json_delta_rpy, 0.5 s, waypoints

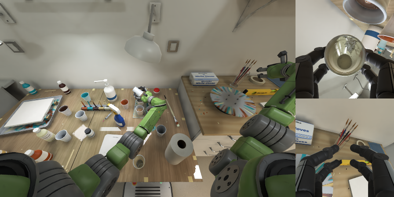R 626 -703 421, 79 -36 -50, -10 -88 47, 22, tips 18 -19 146, 18 19 146, -18 19 146, -18 -19 146. L 703 75 168, 72 65 -21, -68 63 -37, 46, tips 19 31 146, 18 -31 147, -18 -29 146, -18 29 147. Base. Head 0 48. Camera 113 -4 748, 67 0 -75, 0 -100 0

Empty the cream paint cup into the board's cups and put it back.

{"right": {"position": {"x": -0.2, "y": 0.7, "z": 0.4}, "thumb": {"thumb_x": 0.0, "thumb_y": 0.2, "thumb_z": -0.1}, "index": {"index_x": 0.0, "index_y": -0.5, "index_z": -0.3}, "middle": {"middle_x": 0.0, "middle_y": 0.4, "middle_z": 0.0}, "ring": {"ring_x": 0.0, "ring_y": -0.1, "ring_z": 0.0}}, "left": {"position": {"x": 12.3, "y": 22.8, "z": -30.2}, "rotation": {"roll": -30.3, "pitch": 16.3, "yaw": -4.1}, "grip": 0.25, "thumb": {"thumb_x": 0.0, "thumb_y": -4.3, "thumb_z": -0.8}, "index": {"index_x": 0.0, "index_y": 6.8, "index_z": -1.3}, "middle": {"middle_x": 0.0, "middle_y": 6.2, "middle_z": -1.3}, "ring": {"ring_x": 0.0, "ring_y": -6.3, "ring_z": -1.3}}, "base": {"forward": -0.5, "left": 0.6, "turn_left": 0.0}}
